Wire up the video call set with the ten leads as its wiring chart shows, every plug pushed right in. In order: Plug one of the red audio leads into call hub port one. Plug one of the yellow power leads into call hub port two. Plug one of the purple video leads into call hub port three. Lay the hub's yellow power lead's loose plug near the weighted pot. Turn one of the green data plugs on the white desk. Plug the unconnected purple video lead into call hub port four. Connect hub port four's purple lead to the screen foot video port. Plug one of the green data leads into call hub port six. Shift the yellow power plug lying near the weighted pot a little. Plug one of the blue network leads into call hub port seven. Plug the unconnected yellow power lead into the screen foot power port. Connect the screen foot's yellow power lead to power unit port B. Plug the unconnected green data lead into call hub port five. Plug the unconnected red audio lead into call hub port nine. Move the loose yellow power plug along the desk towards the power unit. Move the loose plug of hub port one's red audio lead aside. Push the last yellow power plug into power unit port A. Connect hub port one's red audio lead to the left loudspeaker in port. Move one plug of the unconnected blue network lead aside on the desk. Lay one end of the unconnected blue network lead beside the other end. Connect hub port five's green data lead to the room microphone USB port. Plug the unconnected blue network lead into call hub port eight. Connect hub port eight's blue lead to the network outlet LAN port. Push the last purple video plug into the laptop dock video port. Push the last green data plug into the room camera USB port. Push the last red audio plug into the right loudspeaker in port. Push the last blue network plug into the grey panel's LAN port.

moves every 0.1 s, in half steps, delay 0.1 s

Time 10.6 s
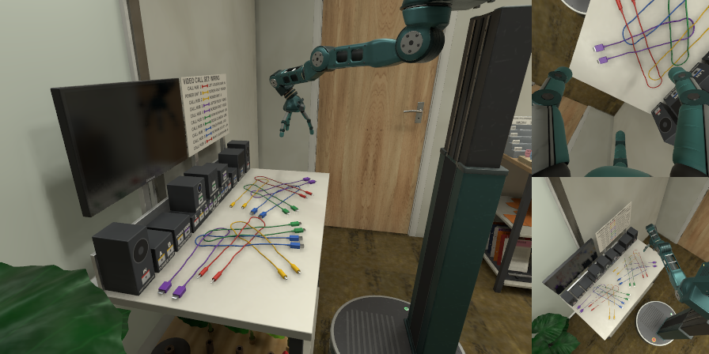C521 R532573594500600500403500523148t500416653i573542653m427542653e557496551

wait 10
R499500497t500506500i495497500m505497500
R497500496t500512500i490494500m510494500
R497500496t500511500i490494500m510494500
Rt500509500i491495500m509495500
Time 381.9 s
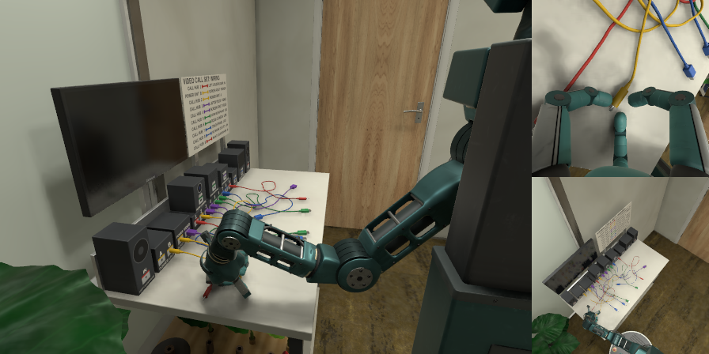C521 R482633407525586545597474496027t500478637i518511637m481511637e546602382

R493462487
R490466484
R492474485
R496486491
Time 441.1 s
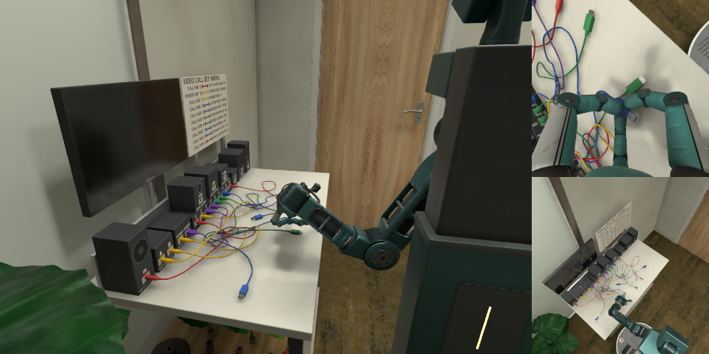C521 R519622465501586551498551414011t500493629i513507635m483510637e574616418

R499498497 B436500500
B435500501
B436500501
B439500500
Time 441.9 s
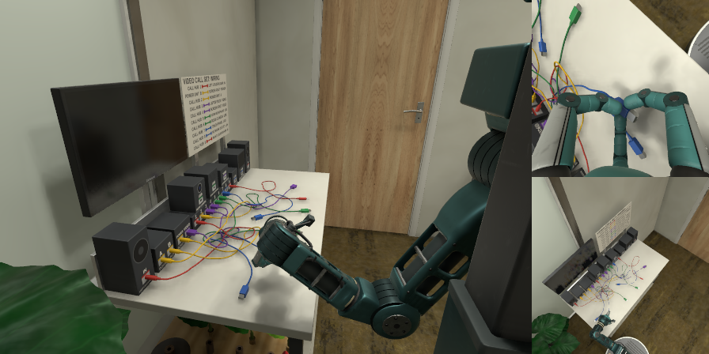C521 R506622414501586551498551414011t500493629i513507635m483510637e562616367

B480500500
B491500500
hold
hold
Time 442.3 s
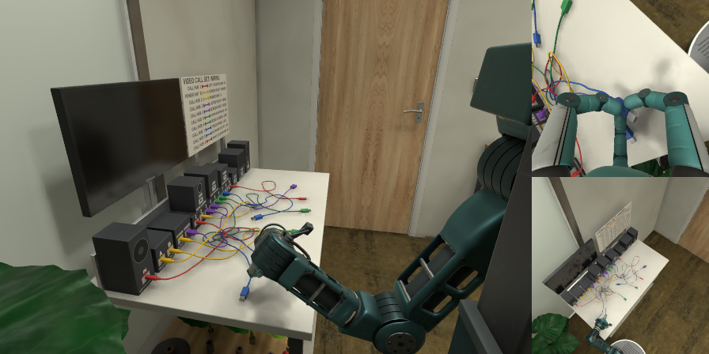C521 R505622407501586551499551414011t500493629i513507635m483510637e560616357

hold
hold
hold
hold
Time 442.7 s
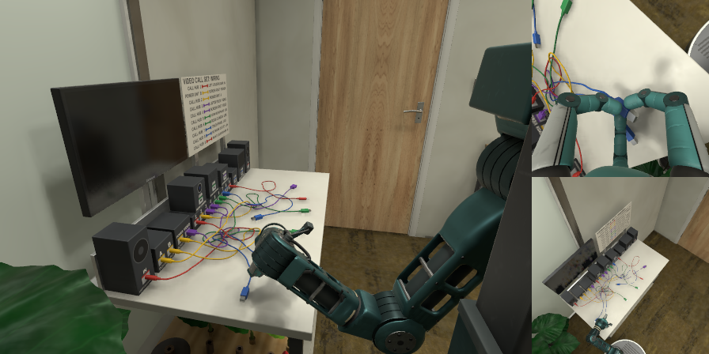C521 R505622407501586551499551414011t500493629i513507635m483510637e560616357

hold
R497504505500506500500
R494506512500516500500
R487512520500528500500
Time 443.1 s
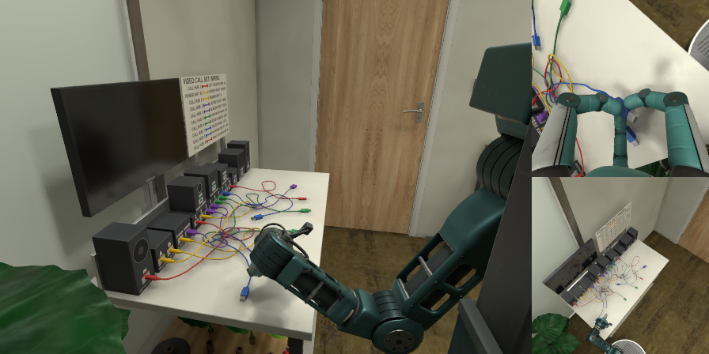C521 R505622408503586551496551414011t500493629i513507635m483510637e559616358

R484520528500536500500
R483526529500536500500
R485530524500530500500
R493530514500518500500
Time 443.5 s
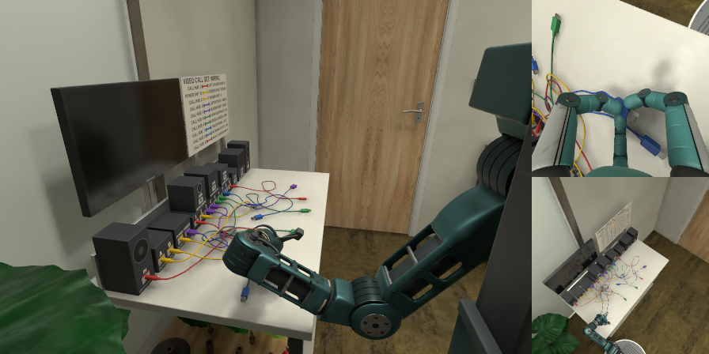C521 R502627414516586549474551418011t500493629i513507635m483510637e550610361

R497528505499508502500
R500522500
R500514500
R500506500m517490487
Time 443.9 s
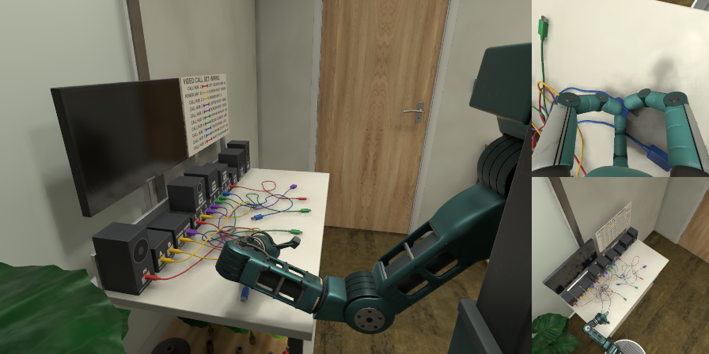C521 R501633415518586548469551420011t500493629i513507635m483510637e548608363

Rt500502500i483490487m519489486
R500502500t500503500
hold
Ri482490486m520488486
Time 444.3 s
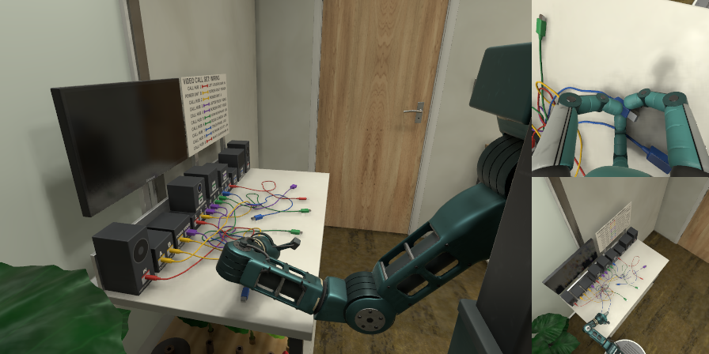C521 R501633415518586548469551420010t500495629i513507636m483510637e548608363

hold
Rt500496502i488493490m515492489
Rt500487506i499500496m504498495
Rt500481507i508504500m497502499
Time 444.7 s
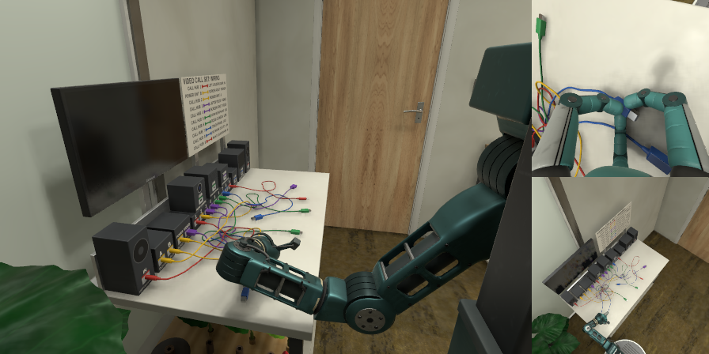C521 R501633415518586548469551420011t500493630i513507637m483510638e548608363

Rt500485505i509505500m495503499
Ri509505501m494504501
Ri504502500m497502500
Ri501500500
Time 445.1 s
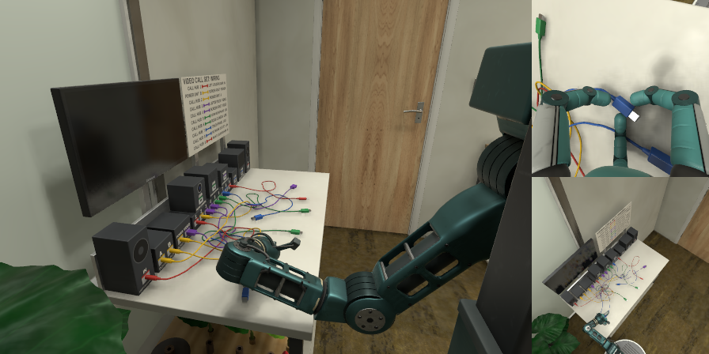C521 R501633415518586548469551420033t500476637i522513636m479512636e548608363

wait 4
R500498500
R501490498
R499480497
R496470491
